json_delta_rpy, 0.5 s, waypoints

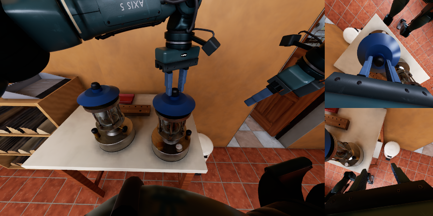R 317 -379 292, 41 11 -91, 25 -97 0, 68. L 399 -129 313, -1 0 -100, -30 95 0, 36. Base. Camera 112 -20 490, 75 -18 -64, -23 -97 0

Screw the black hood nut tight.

{"right": {"position": {"x": 0.2, "y": -0.9, "z": -0.1}, "rotation": {"roll": 0.3, "pitch": 0.3, "yaw": 0.4}}, "left": {"position": {"x": -0.4, "y": 0.3, "z": 0.2}, "rotation": {"roll": 0.1, "pitch": -0.1, "yaw": 62.2}}, "base": {"forward": 0.2, "left": 0.2, "turn_left": 0.0}}
